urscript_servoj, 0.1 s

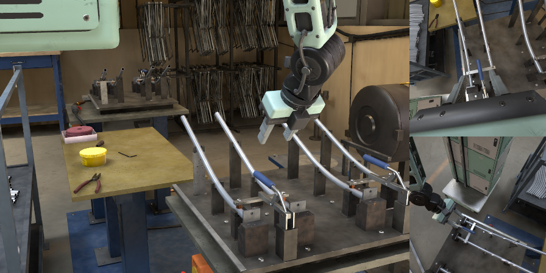R joints -34 70 0 87 88 33 38, 657 327 922, -5 64 -77, 100 8 0, 50. Torso joints 873. Camera 292 -483 1158, 24 94 -26, 97 -26 -2
servoj([-0.5969, 1.2171, 0.0031, 1.5158, 1.5443, 0.5834, 0.6630])
rq_move(138)
set_torso([0.873])

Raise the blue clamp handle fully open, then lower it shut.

halt
